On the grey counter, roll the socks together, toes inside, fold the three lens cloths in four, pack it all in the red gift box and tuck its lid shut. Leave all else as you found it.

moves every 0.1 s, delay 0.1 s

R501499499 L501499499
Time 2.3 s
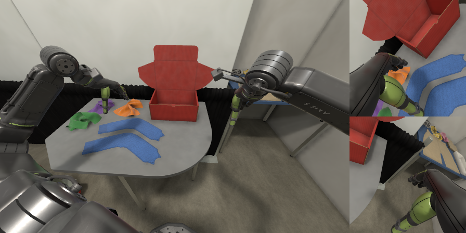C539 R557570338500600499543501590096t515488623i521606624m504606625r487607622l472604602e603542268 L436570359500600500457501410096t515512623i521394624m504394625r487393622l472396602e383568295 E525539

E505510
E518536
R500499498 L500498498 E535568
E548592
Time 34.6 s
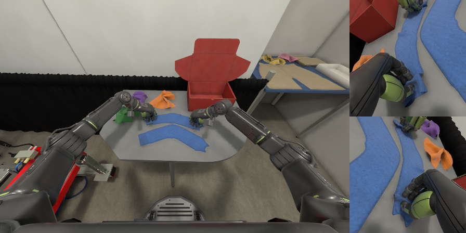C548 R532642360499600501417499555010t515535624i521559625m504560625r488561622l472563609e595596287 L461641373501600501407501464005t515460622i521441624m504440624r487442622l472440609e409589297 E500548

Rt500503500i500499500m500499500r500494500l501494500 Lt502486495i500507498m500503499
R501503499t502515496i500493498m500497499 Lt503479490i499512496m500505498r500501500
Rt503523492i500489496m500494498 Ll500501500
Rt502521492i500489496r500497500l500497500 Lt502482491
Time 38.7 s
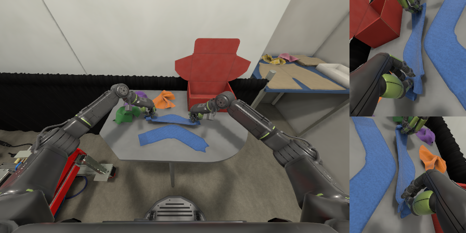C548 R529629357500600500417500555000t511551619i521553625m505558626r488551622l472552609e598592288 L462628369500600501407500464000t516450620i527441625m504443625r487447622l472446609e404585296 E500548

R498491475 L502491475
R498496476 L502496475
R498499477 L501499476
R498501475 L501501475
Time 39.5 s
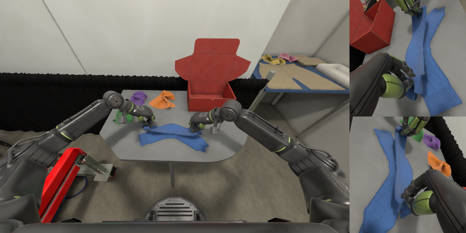C548 R527626337500600500417500555000t511551619i521553625m505558626r488551622l472552609e606593280 L463625349500600501407500464000t516450620i527441625m504443624r487447622l472446609e392586285 E500548

hold
hold
hold
hold
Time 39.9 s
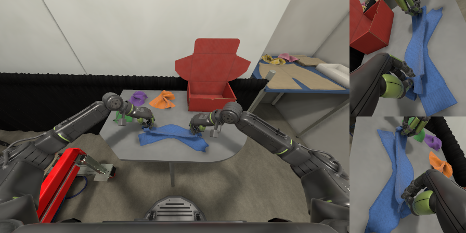C548 R527626335500600500416500555000t511551619i521553625m505558626r488551622l472552609e606593278 L463625347500600500407500464000t516450620i527441625m504443625r487447622l472446609e391585284 E500548

L500499498
R500500499 L500500498
R499503497 L501503496
R499507494 L501507494
R499511492 L501510492
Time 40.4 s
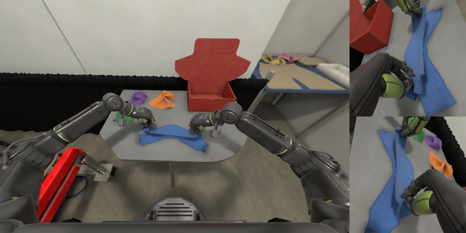C548 R527627335500600500416500555000t511551619i521553625m505558626r488551622l472552609e606593278 L463626347500600500407500464000t516450620i527441625m504443624r487447622l472446609e390586284 E500548

R499513491 L501512491
R499514492 L501514491
R500515493 L500514493
R500515494 L500514494
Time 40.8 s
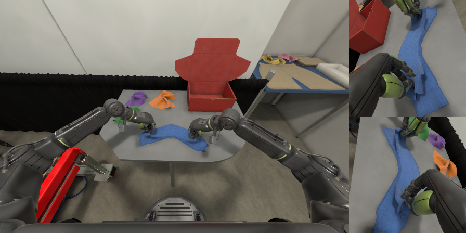C548 R527633332500600500416500555000t511551619i521553625m505558626r488551622l472552609e607596275 L464632343500600500407500464000t516450620i527441625m504443624r487447622l472446609e389589281 E500548

R500514495 L500514495
R500511496 L500511496
R500507498 L500506498
L500502499
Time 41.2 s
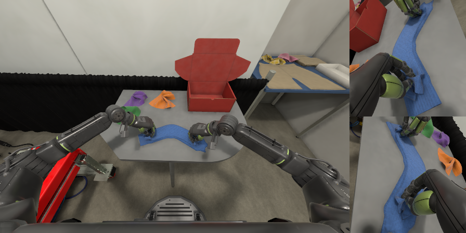C548 R527639330500600500416500555000t511551619i521553625m505558626r488551622l472552609e607597273 L464637342500600500407500464000t516450620i527441625m504443624r487447622l472446609e389590280 E500548

R500500499
hold
hold
R501499498t508525484i499481490 L500500498t504473483i493522490m501510495
R502500498t507514493i499488495m500491496r500503500l500503500 L499500498t502485492i494516494m500506498r500497500l500497500
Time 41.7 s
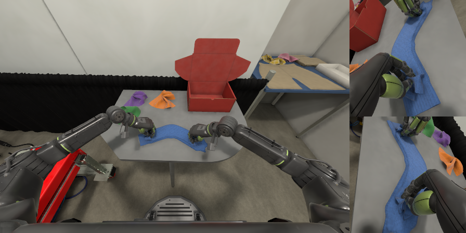C548 R527640330500600500416500555000t511551619i521553625m505558626r488551622l472552609e607598273 L464638342500600500407500464000t516450620i527441625m504443624r487447622l472446609e390590279 E500548

R502500498t504494502i500500499m499498498r500508500l500506500 L498500498t500505501i496506498m500500499r500494500l500494500
R502500498t504482505i501508501m499503499r500511500l500511500 L497500498t500518504i498498500m500494501r500491500l500491500
R502500497t505478505i500510501m500504499 L497500498t500521505i497496500m501493501r500492500l500492500
R503500497t505479505i500509501r500506500l500507500 L498500498t501520504i498495500m501494501r500494500l501494500
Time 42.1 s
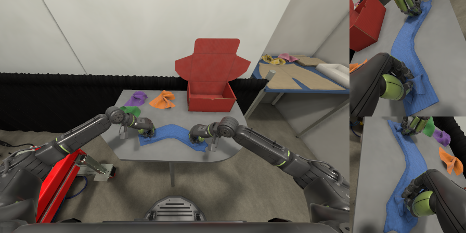C548 R528640329500600500416500555008t514538623i521559625m504561625r488560622l472562609e608598272 L463639341500600500407500464009t515463623i521440625m504439625r487440622l472437609e389590279 E500548

R503499498t501489501i500507500m500505500r500505500l500506500 L498499498t500510501i499495500m500495500r500495500l501495500
R502499498t500495500i500505500m500505500r500506500l500506500 L497499498i500496500r500495500l500495500
R502499498l500505500 L497499498t500502499i500496500m500497500r500495500l500495500
R502499498t499497500i500504500m500505500r500505500l500505500 L498499498t500503500i500495500m500496500r500495500l500495500
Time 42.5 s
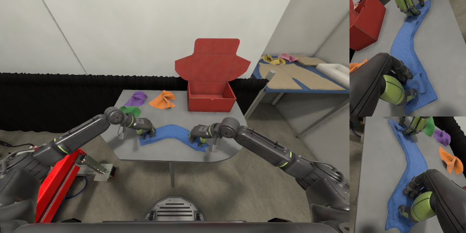C548 R528640329500600500416500555024t516527624i521566625m504566625r488566622l472568609e609597271 L462639341500600500407500464023t515473625i521435625m504434625r487434622l472432609e388590278 E500548

R502499498 L498499499t500503500m500496500
R502499498t500495500i500505500m500505500r500505500l500505500 L498499499t500505500i500495500m500495500r500495500l500495500
R503499498i500503500 L497499498l500497500
R503499498t500495500i500505500m500505500r500505500l500505500 L497499498t500505500i500495500m500496500r500495500l500495500
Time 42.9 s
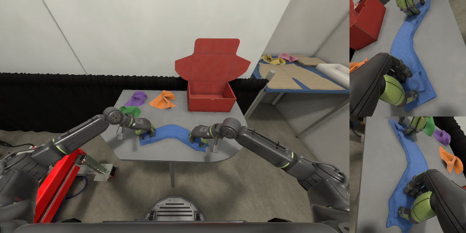C548 R530640328500600500416500555034t515523624i521571625m504571625r488572622l472574609e610597270 L460639340500600500407500464034t515478624i521429625m504429625r487428622l473426609e387590277 E500548

R502499498i500503500m500503500l500503500 L498499498m500497500l500497500
R502499498 L498499499
hold
hold
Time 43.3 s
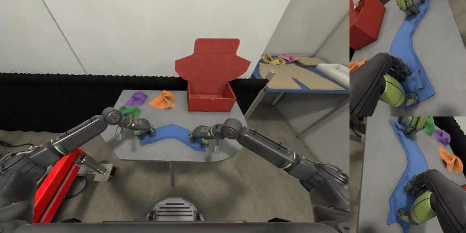C548 R530640328500600500416500555040t515520624i521574625m504574625r488575622l472577609e610596270 L460639340500600500407500464040t515481624i521426625m504426625r487425622l472423609e387590277 E500548

L500499499
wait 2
R501494498 L499494499
R503489497 L498488499
R505487496 L497482499
R506489495 L497479499
